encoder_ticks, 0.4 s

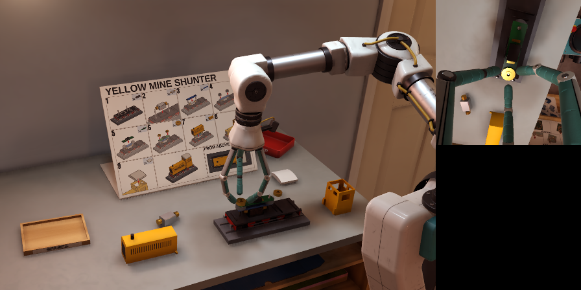R joints 118 17 -105 91 -69 82 96, 496 59 103, 0 0 -100, -90 44 0, 30, tips 0 -22 200, 18 11 199, -18 11 200. Torso joints 265. Camera -419 768 878, 72 -50 -48, -54 -84 5
3392,2241,856,3088,1259,2980,3146,30,0,-22,200,18,11,199,-18,11,200,265

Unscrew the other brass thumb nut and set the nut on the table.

3428,2232,799,3092,1297,2934,3604,30,0,-21,199,19,11,199,-18,11,199,264
